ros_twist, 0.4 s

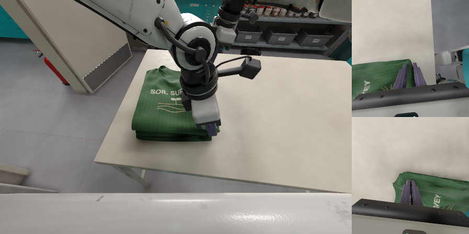R 615 -127 901, 0 18 -98, -100 0 0, 4. L 334 -107 892, -1 -34 -94, -100 0 1, 21. Base. Head 0 55. Camera 142 0 1224, 57 0 -82, 0 -100 0

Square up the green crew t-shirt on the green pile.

right_twist: {linear: {x: 0.000, y: 0.000, z: 0.000}, angular: {x: 0.00, y: 0.00, z: 0.00}}
right_gripper: {position: 0.005}
left_twist: {linear: {x: -0.025, y: 0.000, z: 0.015}, angular: {x: 0.00, y: 0.00, z: 0.00}}
left_gripper: {position: 0.044}
cmd_vel: {linear: {x: 0.000, y: 0.000}, angular: {z: 0.000}}
head: {pan: 0.00, tilt: 0.00}
